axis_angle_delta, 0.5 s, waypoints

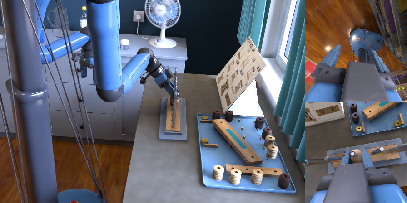R 496 -127 116, 49 -43 -76, -66 -75 1, 36. L 256 233 106, 0 0 -100, 10 -100 0, 94. Base. Camera -476 -1188 832, 55 69 -47, 80 -60 4

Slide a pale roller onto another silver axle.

right position: 0.0 0.0 -3.9; rotation: 0.76 0.00 0.65 0.3; gripper: 0.0
left position: 0.0 0.0 0.0
base: 0.0 0.0 0.0
